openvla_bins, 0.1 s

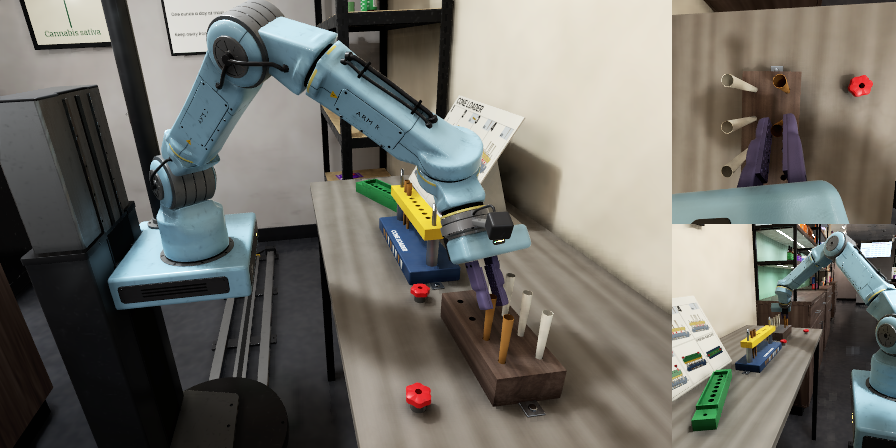R 199 98 537, 22 96 -16, -94 17 -29, 11. Base. Camera 428, -4 -91 -40

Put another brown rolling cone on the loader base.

127 119 124 128 128 128 31 128 128 128
